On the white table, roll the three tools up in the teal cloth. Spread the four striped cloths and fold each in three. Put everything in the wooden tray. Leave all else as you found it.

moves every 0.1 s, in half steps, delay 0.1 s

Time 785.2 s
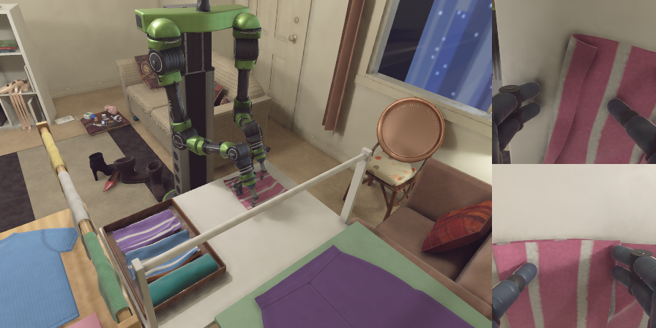C536 R513745515499600502434498575080t500451645i512548647m488548647e430708575 L525746566499600502562502422072t500545645i512456647m488456647e499711658

R494502505497500500500
R492502503t500496500i500505500m500505500 L492502503t500504500i500496500m500496500
Rt500496500 L494500502t500503500i500496500m500496500
R496494501501500502500 L494494502501502502500
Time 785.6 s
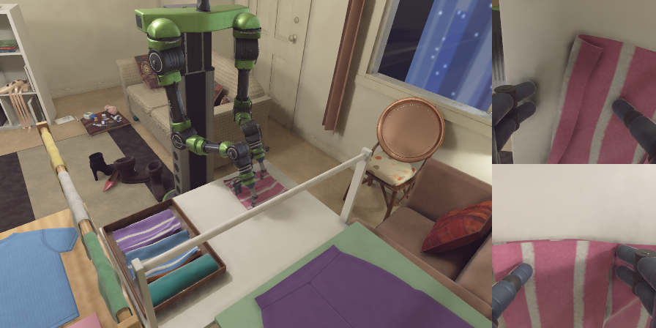C536 R512745516499600500434499575090t500446645i512553647m488553647e429709576 L525746566500600501562501422081t500550645i512451647m488451647e499711659

R496486501 L496486501
R497480500504500502500 L497482500504500502500t500501500
R497478500t500501500 L497480500504500502500t500499500
R496482501t500505500i500498500m500498500 L497482500t500496500i500503500m500502500
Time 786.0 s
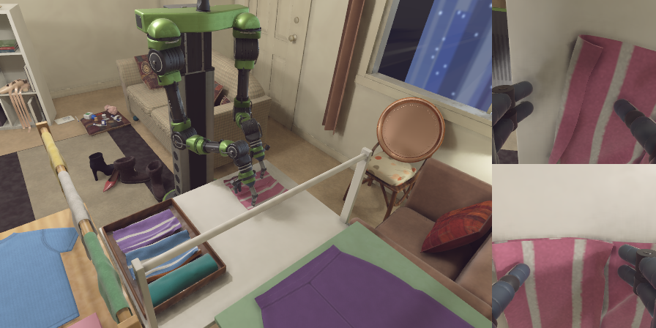C536 R512742516498600502434498575092t500445645i512553647m488553647e430708576 L524743567499600502562503421084t500551646i512450647m488450647e499711658

R494486505501502502500t500504500 L497484500t500497500
R492488509500504500500 L497486500500500500500t500498500i500502500
R490490513t500506500i500495500m500495500 L498490501t500494500i500504500m500505500
R488492517499504498500t500504500 L498490501499500498500t500497500i500504500
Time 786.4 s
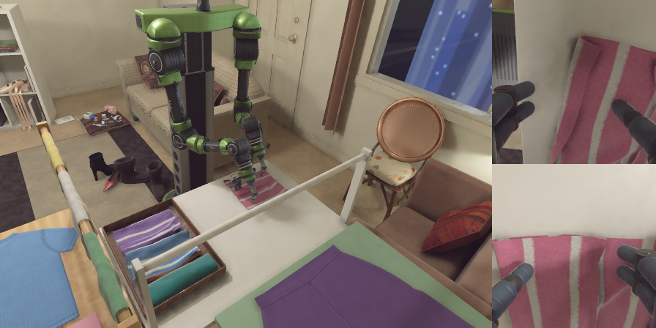C536 R511740518498600502435497576084t500450645i512551647m488551647e430708576 L524740567498600503562503421077t500547646i512453647m488452647e499711657

R486492521t500505500i500496500m500496500 L498492501t500496500i500505500m500504500
R484492525499504498500i500495500m500495500 L498492501i500501500m500501500
R482494529500504500500t500504500i500498500m500498500 L500492503t500494500i500503500m500503500
R481494533500504500500i500498500m500497500 L501492502499500498500t500499500i500501500m500500499
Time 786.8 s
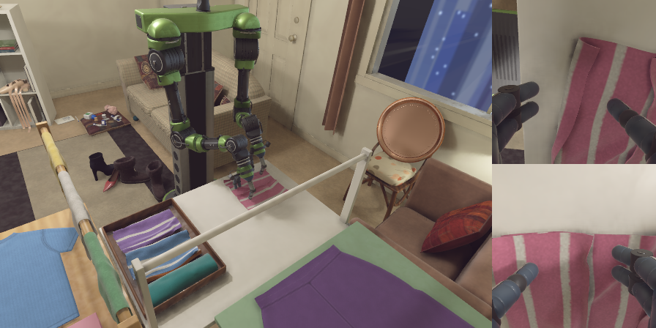C536 R510739521499600501437498577075t500454645i512546647m488546647e428709578 L525739567499600502562502421070t500543646i512456647m488456647e499711657

R480494536500504500500i500499500 L501494502t500496500i500504500m500503500
R477494541499504498500t500505500i500495500m500495500 L502496503t500498500m500503500
R475496543499504498500t500505500m500495500 L502496503t500496500i500505500m500505500
R472498548t500505500i500495500m500495500 L502496503i500505500m500505500
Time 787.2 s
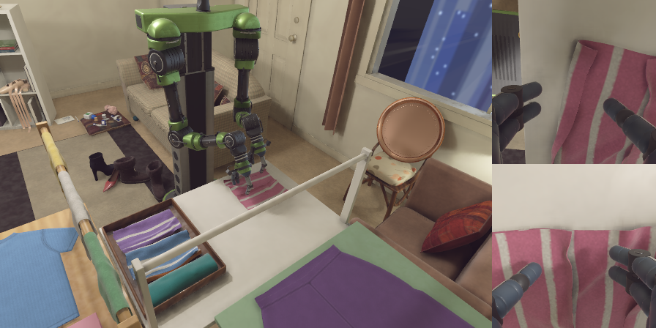C536 R507737528500600501439499579066t500459645i512542647m488542647e423710582 L526738568499600501562501421062t500539646i512460647m488459647e499711658

R471498551500504500500t500505500i500495500m500495500 L502496503499500498500t500496500i500505500m500505500
R469498555500504500500i500495500m500495500 L504496505i500505500m500505500
R469498558500504500500t500505500i500495500m500495500 L504498505t500497500i500502500m500502500
R466500560500504500500i500495500m500495500 L504498505t500494499i500504499m500504499
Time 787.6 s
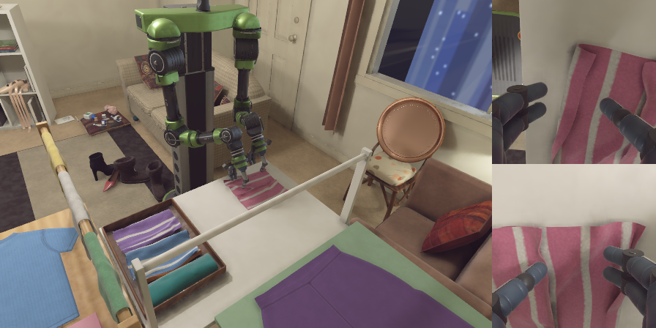C536 R502736536500600500441500580055t500465645i512537647m488536647e416711587 L527737568500600501562501421053t500535646i512465647m488465647e499711658

R467502562500504500500t500504500i500495500m500495500 L504500505499500498500t500499500i500501500m500501500
R471502554t500501500i500499500m500499500 Lt500497500i500503500m500503500
R476502544t500505499i500497499m500497499 L501502504t500499500i500503500m500503500
R483502526t500501500i500497500m500498500 Lt500497500i500502500m500502500
